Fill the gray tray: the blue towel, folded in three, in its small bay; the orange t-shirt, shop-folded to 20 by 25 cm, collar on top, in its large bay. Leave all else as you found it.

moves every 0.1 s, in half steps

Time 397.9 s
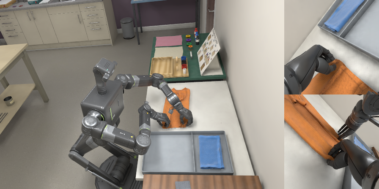C538 R501819573510599501599490509013t515531625i521559626m504560625r488560622l472562609e466775490 L540820569493600503410492542013t515467624i521440625m504439625r487440622l472438609e496775653

R506502499t500506500i500493500m500495500r500495500l500495500 L492504501t500496500i500505500m500505500r500506500l501506500
R506504498t500506500i500492499m500495500r500495500l501495500 L492504501t500496500i500505500m500506500r500506500l500505500
R504504498t500506500i500492499m500495500r500494500l501495500 L493504503t500496500i500505500m500505500r500506500l500505500
R504504498t500507499i500493498m500495500r500494500l500495500 L493506503t500496500i500506500m500505500r500506500l500505500
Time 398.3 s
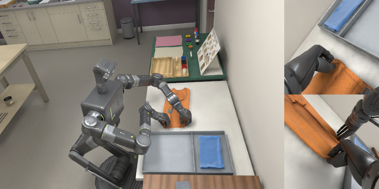C538 R503819573511599501599489509004t515534626i521552626m504554626r488553622l473556609e466775491 L539820569493600503410492542004t515463624i521445626m504445626r487447622l472445609e495775653

Rt500509499m500495500r500494500l500495500 Lt500496500i500506499m500506499r500506500l500505500
Rt500505499i500498500m500494500r500494500l500495500 L494504501t500495500i500507498m500507499r500505500l500505500
R499504498m500494500l500496500 Lt500499500i500507498m500507499
Rt501520493i499491496m501496497 L496506502t501492498i499507498m500504498
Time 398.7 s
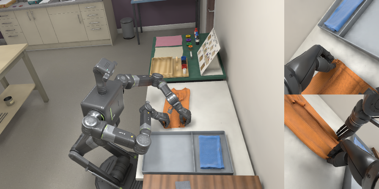C538 R503819573511599501599489509002t515534626i521551626m504550626r487547622l472550609e466775491 L539819569493600503410493542001t515463625i522447626m503447627r487452622l472450610e495775654

Rt503533487i498483493m501494496 Lt502477491i498514495m501508495
Rt505541480i497478490m501491494 Lt504465483i497520491m501511493
Lt505462481i497522490m501512494
Ri498478489
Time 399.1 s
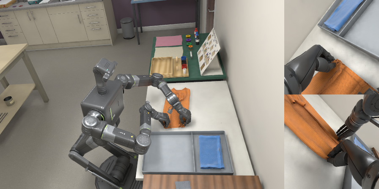C538 R503819573511599501599489509000t515536626i521550626m504550625r488547622l472549609e466775491 L539820569493600503410492542000t515462625i522448626m502449626r487453622l472451609e495775654

hold
Rt505540480 Lt505463481
Li497523489
R497502497 L497504499
R497500497e494512501 L498500501
R497494499e494512501 L498494501
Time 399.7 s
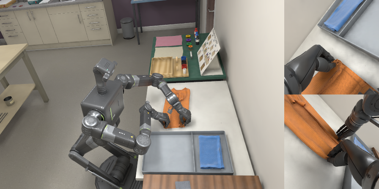C538 R503819573511599501599489509000t515537625i521551626m504550625r488547622l472549609e465775491 L539819569493600503410492542000t515462625i521448626m501450626r487453622l472451609e495775654

R497488499 L498486501
R497480497 L497480499t505462481m504511494
R495474498501500502500t505539480 L497474499
R494470496 L496470495501500497500m502512494
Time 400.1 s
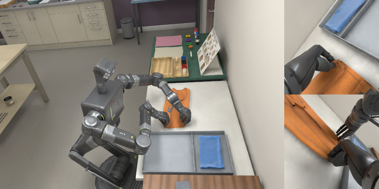C538 R503816573510600501599490509000t514538625i521551626m503551625r488547622l472549609e465775491 L539816570493600503410492542000t515461625i521447626m509449626r487453622l472451609e496773654

R493468494500500504500 L495466493500498496500
R493466490500500504500 L493464490
R491462489501500506500 L494462485498500496500
R490464487500500504500 L494464485498500496500i497524489
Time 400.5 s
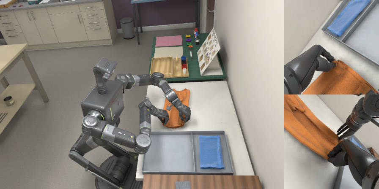C538 R502810571507600501599493509000t514538625i521550626m503551625r488547622l472549609e466773490 L538810568495600503409494542000t515461625i522447626m508449627r487453622l472451609e497772652

R491470489500500504500 L493470488
R493480490 L492478492499500498500
R496488495
hold
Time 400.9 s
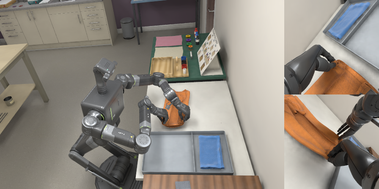C538 R501806570505600501599495509000t514538625i521550626m503551625r488547622l472549609e466771488 L537806566497600502409496542000t515461625i522448626m508449627r487453622l472451609e498771651

L499498498
hold
hold
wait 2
R494494492 L494494492
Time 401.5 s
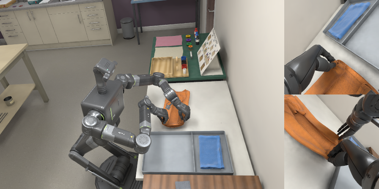C538 R501806570505600501599495509000t514538625i521550626m503551625r488547622l472549609e466771489 L538806566497600502409496542000t515461625i522448626m508449627r487453622l472451609e498771651

R490490482 L492488482
R485484470e496488471 L488482468
R479480461 L487480460
R477482456 L486482456
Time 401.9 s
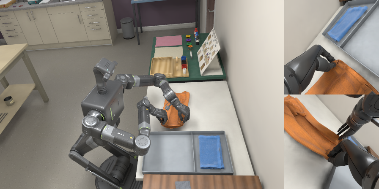C538 R498803565505600501599495509000t514538625i521550626m503551625r488547622l472549609e466769484 L536803561497600502409496542000t515461625i522448626m508449627r487453622l472451609e500771646

R477486456 L483486455
R477490456 L480488454
R479492455 L479490455e514498457
R478494453 L478494453e514498457
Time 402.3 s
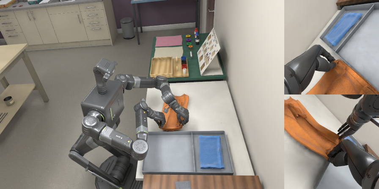C538 R495801557505600501599495509000t514538625i521550626m503551625r488547622l472549609e462769475 L533802553497600502409496542000t515461625i522448626m508449627r487453622l472451609e504772638

R478496453 L478496453
R478496453 L477496451
R480496454 L478494453
R482498453e471494453 L480498454
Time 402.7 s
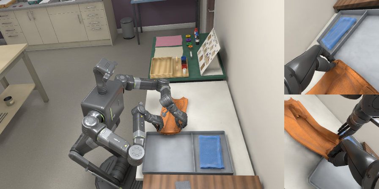C538 R491801547505600501599495509000t514538625i521550626m503551625r488547622l472549609e457769466 L529801543497600502409496542000t515461625i522448626m508449627r487453622l472451609e506772629

R481500451e467492453 L482500453
R482502453 L484502452
R482504453 L484502452
R484506452 L484506452
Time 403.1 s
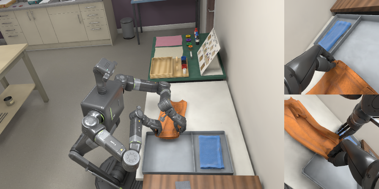C538 R487801538505600501599495509000t514538625i521550626m503551625r488547622l472549609e450768457 L526802534496600502409496542000t515461625i522448626m508449627r487453622l472451609e507773620

R487506453 L485506454
R488506462 L486506462
R490506472 L490504472
L494502485
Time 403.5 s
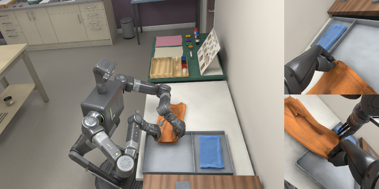C538 R485803530505600501599495509000t514538625i521550626m503551625r488547622l472549609e443768450 L524803526497600502409496542000t515461625i522448626m508449627r487453622l472451609e506774612

R498500496
hold
R498498501
hold
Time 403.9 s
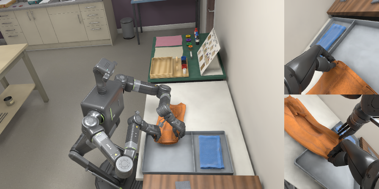C538 R485803529505600501599495509000t514538625i521550626m503551625r488547622l472549609e442769449 L523803525497600502409496542000t515461625i522448626m508449627r487453622l472451609e506774611

hold
hold
R499498503 L499498503
hold
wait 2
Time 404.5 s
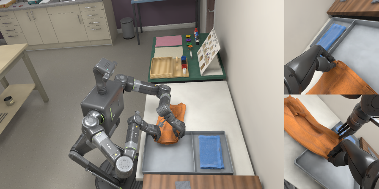C538 R485803529505600501599495509000t514538625i521550626m503551625r488547622l472549609e442769450 L523803525497600502409496542000t515461625i522448626m508449627r487453622l472451609e506774612

R497500493 L499500492
R497502482 L497500482
R495504467 L492502466
R493504457e456488464 L491504458
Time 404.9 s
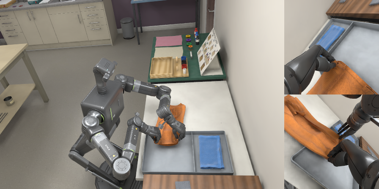C538 R485804525505600501599495509000t514538625i521550626m503551625r488547622l472549609e439768447 L523804521497600502409496542000t515461625i522448626m508449627r487453622l472451609e506774608

R491506454e451486462 L491508454
R491508454 L493508453
R492510456 L494510455
R494510455 L494510455e493494457
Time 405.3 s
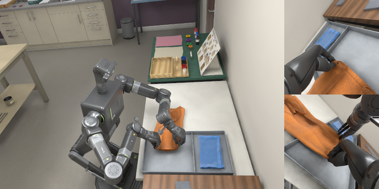C538 R484806516505600501599495509000t514538625i521550626m503551625r488547622l472549609e429766440 L522806512497600502409496542000t515461625i522448626m508449627r487453622l472451609e505775599

R494512455 L494512455
R494514455 L494512455
R494516455 L495516457
R496518456 L495518459
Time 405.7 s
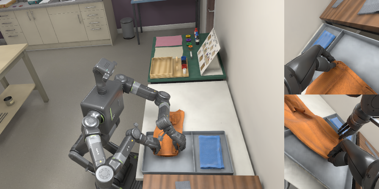C538 R482809506505600501599495509000t514538625i521550626m503551625r488547622l472549609e418765435 L521810502496600502409496542000t515461625i522448626m508449627r487453622l472451609e503774591

R495520459 L496520460
R496520460 L496520460
R497522462 L497522462
R498526464 L497524462e490492465
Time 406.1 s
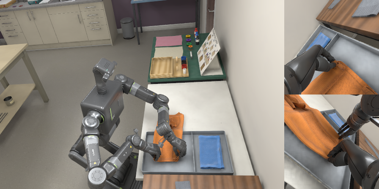C538 R482814498505600501599495509000t514538625i521550626m503551625r488547622l472549609e409764432 L520814494496600502409496542000t515461625i522448626m508449627r487453622l472451609e499775583

R499524472 L496522471e495486474
R500518478 L500516480e498484481
hold
L500502500
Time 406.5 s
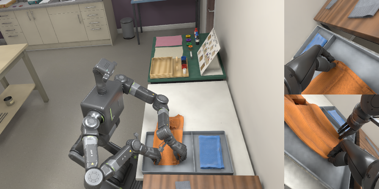C538 R482817494505600501599495509000t514538625i521550626m503551625r488547622l472549609e404764431 L520817490497600502409496542000t515461625i522448626m508449627r487453622l472451609e499772579

R499498503
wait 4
R500498504
hold
hold
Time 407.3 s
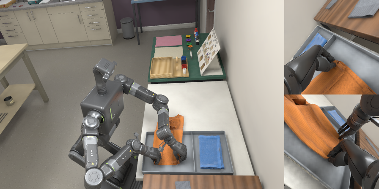C538 R482817494505600501599495509000t513538625i521550626m503551625r488547622l472549609e405764431 L520817490497600502409496542000t515461625i522448626m508449627r487453622l472451609e499772579

hold
Rt506534483i498481491m501493496r500502500l500501500 Lt504467483i497520491m497511494r500498500l500498500
R497498503t503516492i499497498m501503498r500508500l499508501 L501498502t502485493i499505497m496500497r500489501l499493501e504488498
R496496502t502494499i500513500m500515501r499517500l499518501 L503496501t500506499i499489500m496487499r500485500l499482501e507480497
R494494502t502486500i500513500m501513500r500519501l500519500 L504494500t500515500i499484499m497483499r500484500l500480500e507478497
R494494502t502482501i500517499m500516500r500512500 L504492500t500518501i499483499m498485500r501491499l501486499e506482498
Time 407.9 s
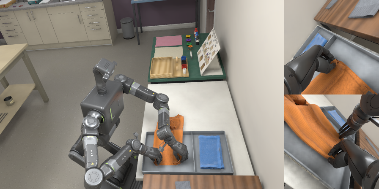C538 R482817494505600501599495509005t514538623i521557626m504560625r487558622l471562610e404764431 L521817490497600502409496542005t515462624i521442626m505441625r487441622l471439611e500770579

R493492503t500489501i500511500m500508500r501508499l501507499 L504490500t500512500i500490499m499492500r500491499e506480498
R491490504t500496500i500505500m500504500r500504499 L507490501t500503500i500497500m500498500l501498499e506480498
R491488504t500501500 L507488501i500501500r500496500e506480498
R493484503t500501500m500499500 L507484501e506478498
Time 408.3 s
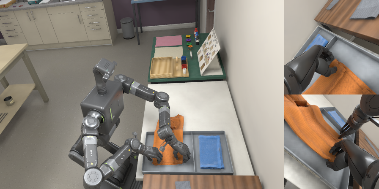C538 R480816494505600501599495509031t515524624i521570625m504570625r487570621l472572609e404763430 L522816490497600502409496542031t515476624i521430625m504430625r487430621l473429609e501766579

R493482503 L505480502e507474495
R492472506 L505470502e508466499
R492462508 L506460504e509466501
R496450510500498500500 L506450508500504500500
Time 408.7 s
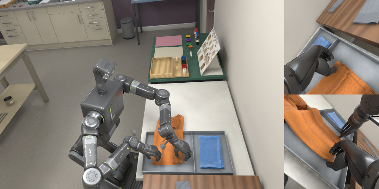C538 R479811495505600501599495509030t515524625i521569625m504569625r487570621l472572609e403761430 L524811489497600502409496542031t515476625i521431625m504431625r488430622l473428609e503760579

R500444515499494503500 L504444516500508500500
R505434533499488503500e538470501 L503434532501512502500
R509426553500482504500 L507426551501516502500
R514420574500480504500 L510422574501520502500
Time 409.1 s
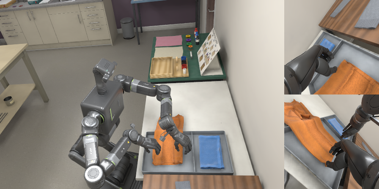C538 R479801499504600501599496514030t515524625i521569625m504569625r487570621l472572609e410756430 L525801493496600503412495547031t515476625i521431625m504431625r488430622l473428609e507754586

R517424586498480505500 L511424587501520502500
R518438592498480505500 L511436593501520502500
R518452592499478503500 L512452595501520502500
R517468591501476502500 L512470595501524502500
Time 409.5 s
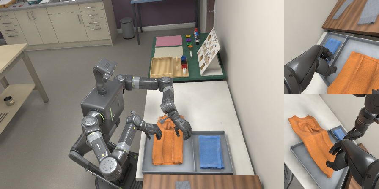C538 R483786518500600500595500530030t515524625i521569625m504569625r487570621l472572609e431751437 L527786513496600504420495560031t515476625i521431625m504431625r488430622l473428609e512750604

R517480591500474500500e581486552 L512480595500526500500
R519486594500474500500 L515486600500528500500
R517490597500472500500 L514490605500528500500
R519494601500472500500 L517492610501528502500
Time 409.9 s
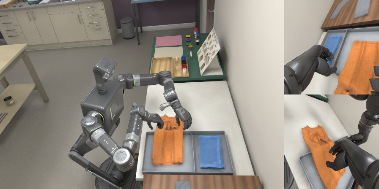C538 R487783536499600500588501547030t515524625i521569625m504569625r487570622l472572609e447749449 L530783532497600504433495574031t515476625i521431625m504431625r488430622l473428609e511751625

R519494596500474500500 L515494607501526502500
R512496564502484499500 L508496570500516500500
L502496530
R497498499
